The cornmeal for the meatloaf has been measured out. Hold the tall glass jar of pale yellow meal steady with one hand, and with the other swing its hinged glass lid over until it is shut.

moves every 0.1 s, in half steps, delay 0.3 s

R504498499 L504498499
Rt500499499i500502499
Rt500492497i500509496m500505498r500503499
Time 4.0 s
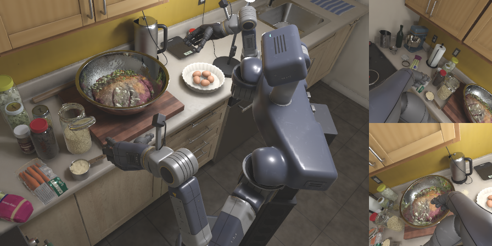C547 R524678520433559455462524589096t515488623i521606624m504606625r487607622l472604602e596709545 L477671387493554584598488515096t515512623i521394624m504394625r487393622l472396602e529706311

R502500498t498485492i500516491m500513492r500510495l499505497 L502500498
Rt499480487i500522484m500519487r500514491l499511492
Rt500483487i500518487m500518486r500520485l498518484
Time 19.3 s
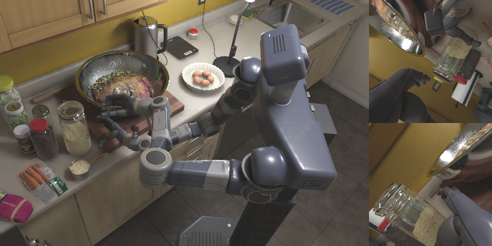C547 R429768474402507480480500598096t515463606i521630607m504630608r487631605l470624584e552760487 L443720460403504476519450416096t515512623i521394624m504394625r487393622l472396602e497688376

R532492483 L508496487508490499500e500500498
R513498492 Le500498502
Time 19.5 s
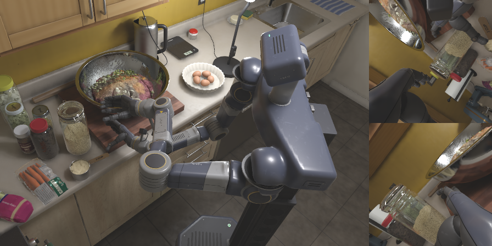C547 R438767469402507480480500598096t516464606i521630607m504630608r487631604l470624584e561763485 L444720456405507468526456414096t515512623i521394624m504394625r487393622l472396602e497690375

hold
hold
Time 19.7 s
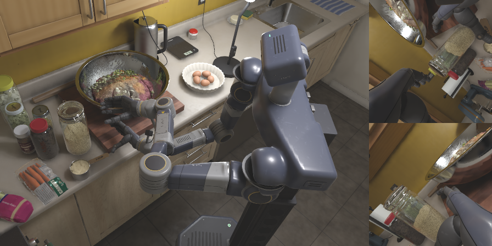C547 R443766467402507480480500598096t516464606i521630607m504630608r487631604l470624584e566764483 L446720453407509464530460413096t515512623i521394624m504394625r487393622l472396602e497691374

R502498500 L504500497
hold
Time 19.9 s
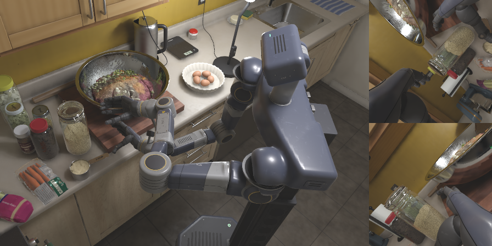C547 R443766466402507480480500598096t516464606i521630607m504630608r487631604l470624584e568764483 L446720453407509463531461413096t515512623i521394624m504394625r487393622l472396602e497691374

hold
hold
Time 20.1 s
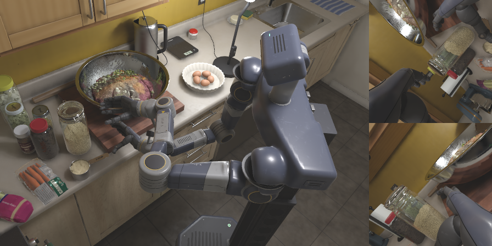C547 R443766467402507480480500598096t516464606i521630607m504630608r487631604l470624584e568764483 L445720453408509463531461413096t515512623i521394624m504394625r487393622l472396602e497691374

hold
hold
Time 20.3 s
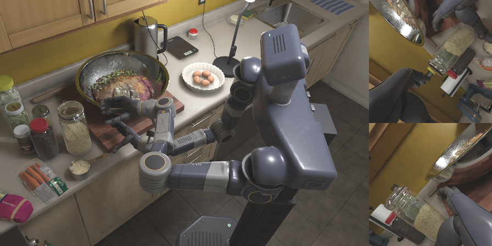C547 R443765467402507480480500598096t516464606i521630607m504630608r487631604l470624584e568764483 L446720453407509463531461413096t515512623i521394624m504394625r487393622l472396602e497691374

hold
hold
